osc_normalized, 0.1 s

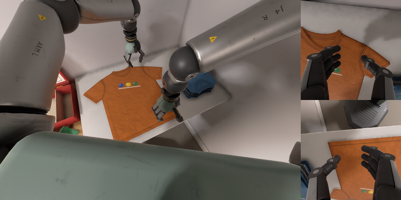R 340 -41 74, 0 0 -100, -53 85 0, 54, tips 0 -36 145, 23 35 146, 0 35 146, -23 35 146. L 684 179 74, 0 -1 -100, 54 -84 1, 52, tips 0 36 145, 23 -34 146, 0 -34 146, -23 -34 146. Base. Camera 122 8 551, 50 6 -86, 12 -99 0

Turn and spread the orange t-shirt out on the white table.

[0.005, 0.001, -0.039, -0.001, 0.001, 0.014, 0.15, 0.000, 0.000, 0.000, 0.000, 0.000, 0.000, 0.000, 0.000, 0.000, 0.000, 0.000, 0.000, -0.002, 0.001, -0.045, 0.012, 0.016, 0.000, 0.16, 0.000, 0.000, 0.000, 0.000, 0.000, 0.000, 0.000, 0.000, 0.000, 0.000, 0.000, 0.000, 0.000, 0.000, 0.000]
